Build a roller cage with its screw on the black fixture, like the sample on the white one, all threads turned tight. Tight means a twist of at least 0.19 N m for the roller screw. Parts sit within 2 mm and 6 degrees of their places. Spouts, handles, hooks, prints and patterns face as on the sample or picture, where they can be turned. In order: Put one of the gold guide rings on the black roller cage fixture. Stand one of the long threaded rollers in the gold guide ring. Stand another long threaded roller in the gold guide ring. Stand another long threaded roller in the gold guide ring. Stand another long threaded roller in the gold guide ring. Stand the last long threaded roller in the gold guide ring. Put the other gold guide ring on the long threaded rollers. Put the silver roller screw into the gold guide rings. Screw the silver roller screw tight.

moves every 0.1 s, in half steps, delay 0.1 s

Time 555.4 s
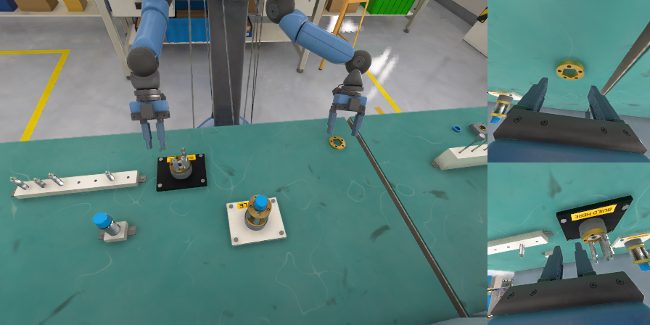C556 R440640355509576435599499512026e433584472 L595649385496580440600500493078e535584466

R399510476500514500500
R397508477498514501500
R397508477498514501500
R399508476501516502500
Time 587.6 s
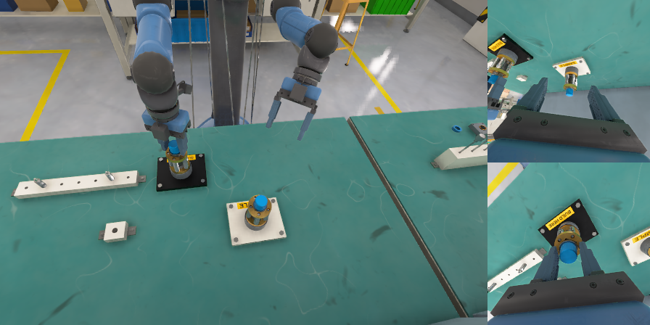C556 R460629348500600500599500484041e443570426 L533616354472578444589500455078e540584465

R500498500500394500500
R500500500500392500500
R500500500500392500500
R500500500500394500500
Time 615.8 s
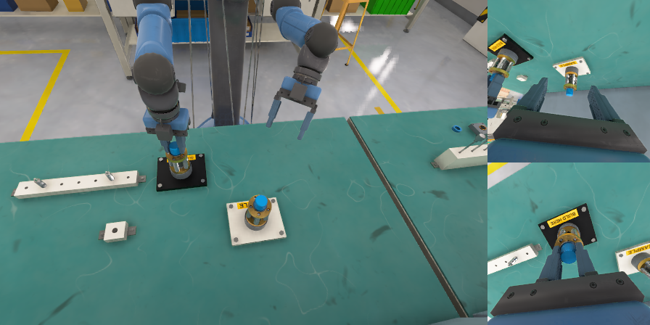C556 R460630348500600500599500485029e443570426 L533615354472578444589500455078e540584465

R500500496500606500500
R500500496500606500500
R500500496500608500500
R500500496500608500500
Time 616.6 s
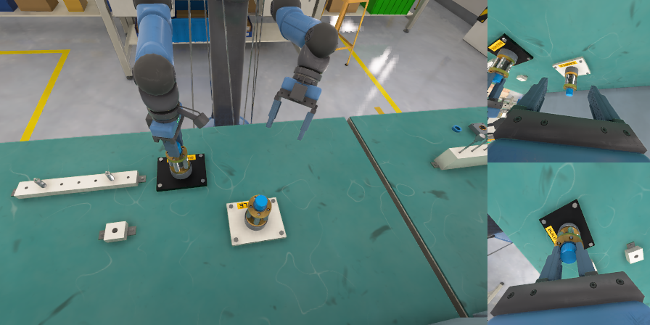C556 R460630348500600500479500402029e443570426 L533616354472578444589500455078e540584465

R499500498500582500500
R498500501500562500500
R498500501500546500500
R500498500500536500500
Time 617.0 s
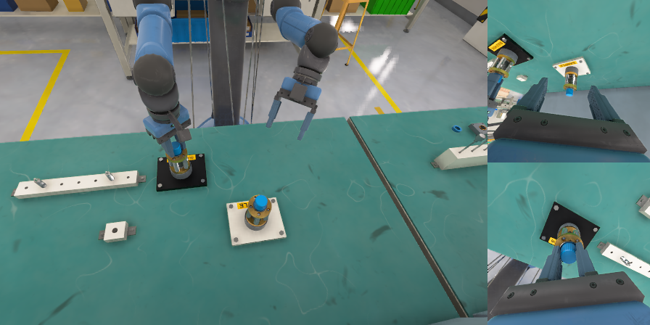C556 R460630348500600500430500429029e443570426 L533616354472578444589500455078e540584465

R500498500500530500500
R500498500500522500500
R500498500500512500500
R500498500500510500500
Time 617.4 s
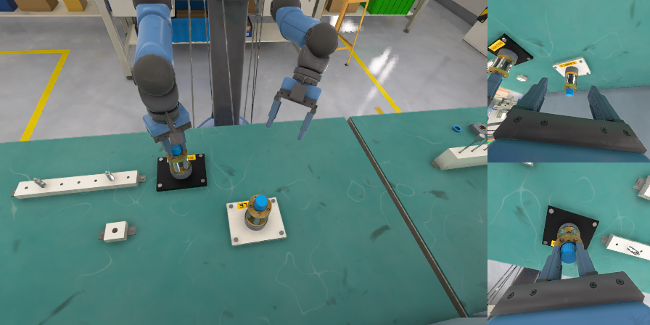C556 R460630348500600500419500442029e443570426 L533616354472578444589500455078e540584465

hold
hold
R498498501500506500531
hold
hold
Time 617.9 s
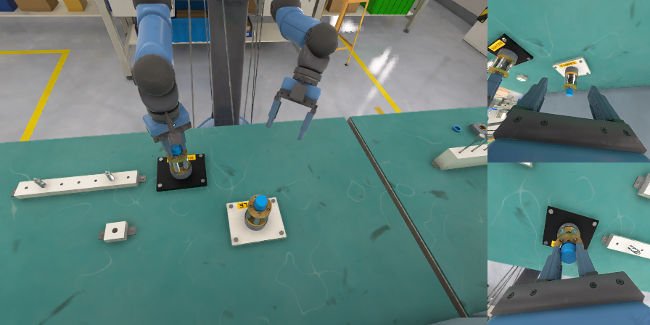C556 R460630348500600500418500443029e443570426 L533616354472578444589500455078e540584465

hold
R501500502
hold
R502498499497500499500
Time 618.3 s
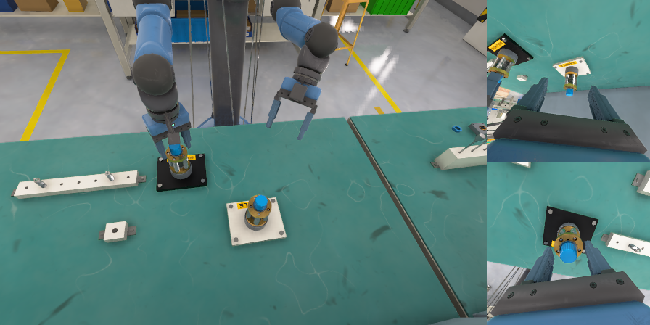C556 R460630348500600500417500445060e443570426 L533615354472578444589500455078e540584465

R502488499493500499500
R500476500486500498500
R498464505478500495500
R498456510471500494500
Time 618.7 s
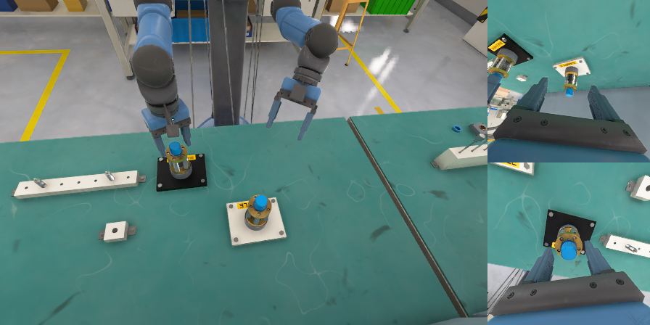C556 R460627347501600492417497445060e442572429 L533616353472578444589500455078e540584465

R496460520468500493500
R495468527465500492500
R494472529465500492500
R494472529466500493500
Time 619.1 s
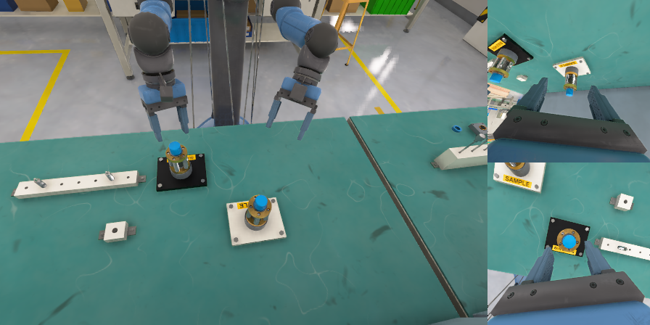C556 R459618352507594467416488447060e439579445 L533616354472578444589500455078e540584465

R493474527468500493500
R495476527471500494500
R496482520478500495500
R497488512485500496500
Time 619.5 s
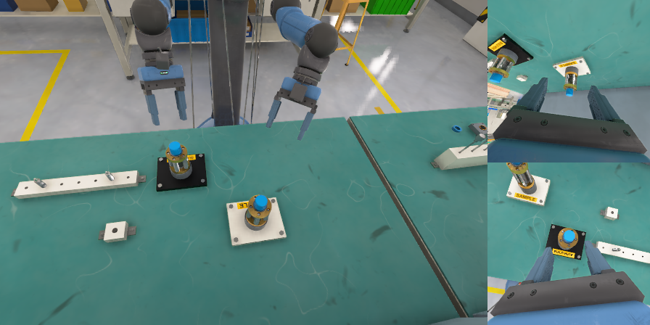C556 R458612358511584446415480451060e435583463 L533615354472578444589500455078e540584465

R498494505
R501498502497500499500
R500500500
hold
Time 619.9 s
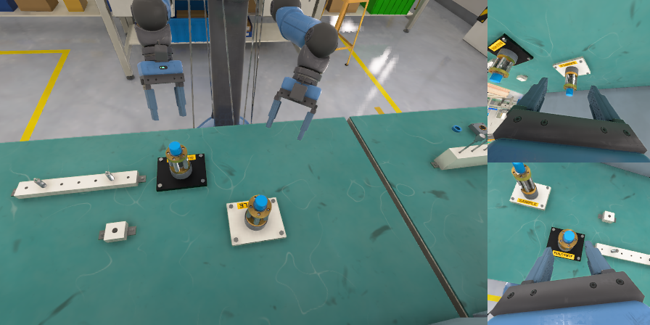C556 R458611359513581442415479452060e433584469 L533616354472578444589500455078e540584465

hold
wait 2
R500502500
hold
hold
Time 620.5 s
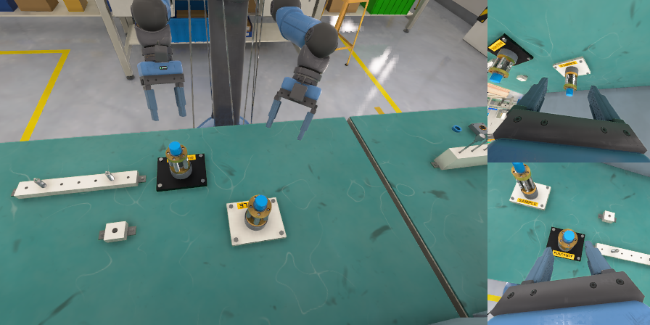C556 R458612359513581442415479452060e433584469 L533615354472578444589500455078e540584465

hold
hold
hold
hold
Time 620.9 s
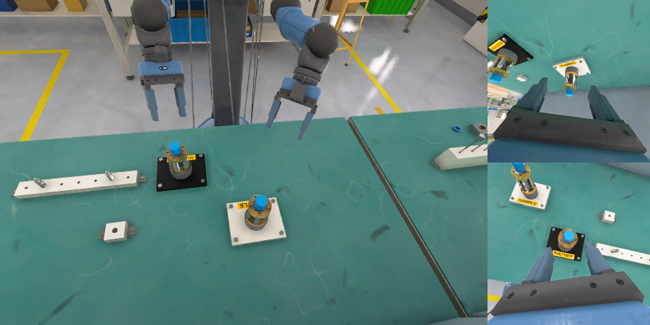C556 R458612359513581442415479452060e433584469 L533616354472578444589500455078e540584465

hold
hold
hold
hold
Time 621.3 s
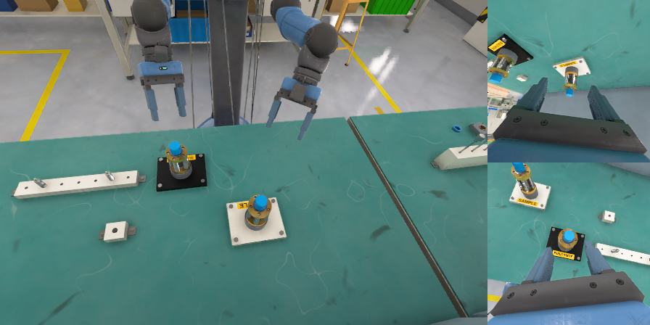C556 R458612359513581442415479452060e433584469 L533616354472578444589500455078e540584465

done
